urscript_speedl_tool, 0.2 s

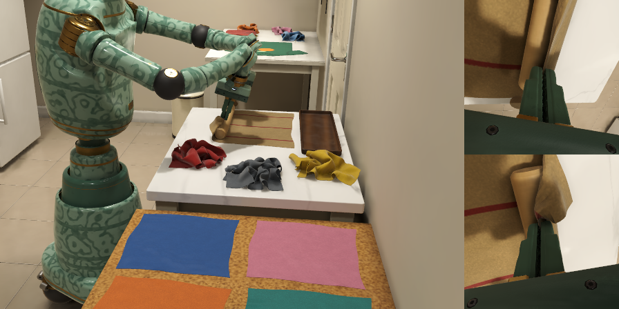R -15 562 1696, -27 96 5, -96 -27 4, 2. L 8 562 1897, -28 96 3, -95 -29 9, 2. Base. Camera 1461, 1 38 92, 100 -2 0

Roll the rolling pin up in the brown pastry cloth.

speedl(in_tool([0.001, -0.011, -0.004, -0.11, -0.22, -0.56]), a=5) # right
rq_move(255) # right
speedl(in_tool([0.004, -0.009, -0.004, -0.09, -0.02, -0.01]), a=5) # left
rq_move(243) # left
set_base([0.000, 0.000, 0.00])
